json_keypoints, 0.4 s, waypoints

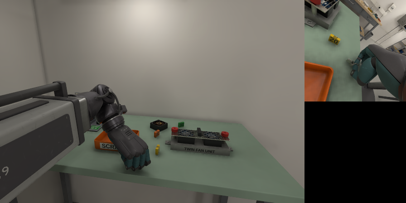R 538 -86 839, 0 0 -100, -21 -98 0, 0, tips 18 40 103, 20 53 102, 7 33 79, -8 30 73, -17 30 63. Base. Camera 172 -242 1157, 92 27 -27, 29 -96 2
{"arm": {"points": [537.3, -85.9, 958.8, 539.9, -76.5, 838.7, 535.8, -96.0, 838.8], "thumb": [17.6, 40.0, 103.5], "index": [19.9, 52.6, 102.2], "middle": [6.7, 33.0, 79.4], "ring": [-8.1, 29.6, 72.6], "little": [-16.5, 30.4, 63.5]}, "base": [0.0, 0.0, 0.000]}

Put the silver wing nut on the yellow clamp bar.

{"arm": {"points": [536.8, -86.1, 974.0, 539.4, -76.6, 853.9, 535.2, -96.2, 854.0], "thumb": [20.7, 62.4, 85.2], "index": [24.7, 33.5, 84.4], "middle": [6.9, 31.4, 73.1], "ring": [-8.0, 28.0, 66.5], "little": [-15.9, 29.7, 59.9]}, "base": [-0.2, 0.1, 0.000]}
